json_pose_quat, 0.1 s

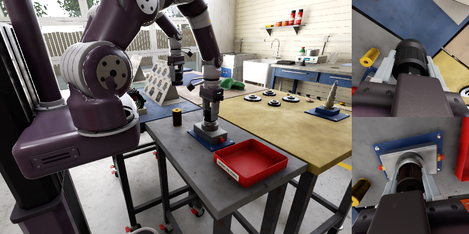R 466 -21 109, 0 1 -100, -1 -100 -1, 46. L 499 338 204, -1 0 -100, 92 40 -1, 58. Base. Camera 40 -572 407, 40 82 -40, 89 -45 -5
{"right": {"position": [0.466, -0.021, 0.109], "rotation": [0.003, -1.000, 0.005, 0.001], "gripper": 0.046}, "left": {"position": [0.499, 0.338, 0.204], "rotation": [0.002, -0.547, -0.837, 0.003], "gripper": 0.058}, "base": [0.000, 0.000, 0.000]}

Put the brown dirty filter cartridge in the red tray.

{"right": {"position": [0.466, -0.021, 0.141], "rotation": [0.002, -1.000, 0.004, 0.001], "gripper": 0.036}, "left": {"rotation": [0.002, -0.547, -0.837, 0.002], "gripper": 0.048}}
